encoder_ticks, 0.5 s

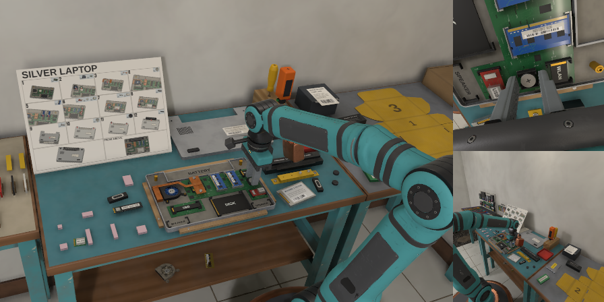R joints -3 -19 130 0 68 101, 439 21 33, 0 0 -100, 99 -13 0, 28. Camera -431 733 994, 65 -45 -62, -50 -86 11
2011,1834,3533,2047,2825,3195,28

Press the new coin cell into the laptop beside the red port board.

2011,1831,3524,2047,2837,3195,25
